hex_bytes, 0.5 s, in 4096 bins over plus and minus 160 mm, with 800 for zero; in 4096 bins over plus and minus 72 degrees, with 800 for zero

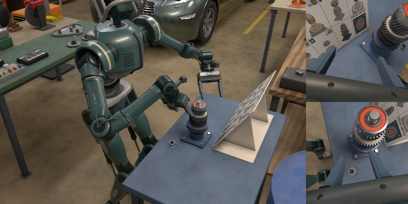R 123 764 1123, 39 84 37, 82 -14 -56, 50. L 285 791 1289, 11 71 -70, -99 0 -16, 86. Base. Camera 1756, -1 54 84, 100 1 0

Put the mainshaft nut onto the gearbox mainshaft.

67A7409368C672062A8C980080080080080080038B800800800
